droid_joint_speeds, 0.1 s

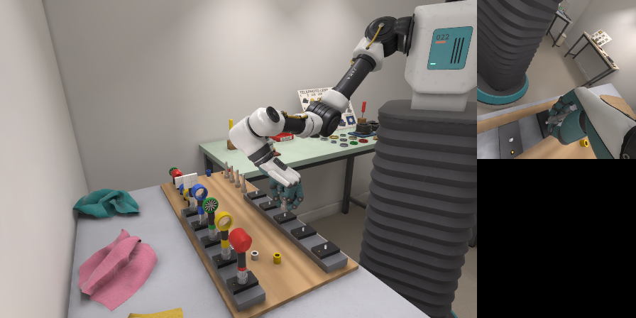R joints 33 22 69 56 -113 -98, 466 -308 84, 0 0 -100, -22 98 0, 14, tips 15 30 124, 24 58 126, 6 60 125, -10 42 56, -22 42 51. Torso joints 442. Base. Camera 1088 -24 459, -77 -54 -34, -56 83 -4

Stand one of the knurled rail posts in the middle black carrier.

[0.00, -0.02, -0.07, -0.04, 0.04, -0.05, 1.00, 0.000, 0.000, 0.000, 0.000, 0.000, 0.000, 0.000, 0.000, 0.000, 0.000, 0.000, 0.000, 0.000, 0.000, 0.000, 0.000, 0.000, 0.000, 0.00]
